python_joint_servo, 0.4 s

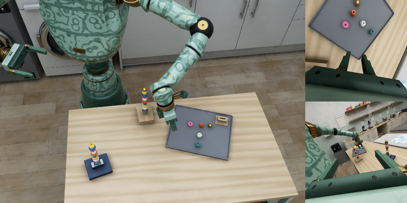R joints 23 55 -39 120 146 -50 124, 345 -83 317, 2 100 -7, 99 -3 -14, 110. L joints 48 76 -74 103 80 -86 -4, 367 492 103, 6 29 -96, 90 41 18, 34. Torso joints 474. Base. Camera 1075 565 1204, -59 -14 -80, -23 97 0
right.servo_j([0.408, 0.953, -0.689, 2.101, 2.547, -0.865, 2.159])
right.gripper.move(0.110)
left.servo_j([0.834, 1.320, -1.294, 1.799, 1.404, -1.495, -0.065])
left.gripper.move(0.034)
torso.move(0.474)
base.move(0.000, 0.000, 0.000)

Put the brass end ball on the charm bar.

left.servo_j([0.733, 1.444, -1.291, 1.623, 1.554, -1.193, -0.209])
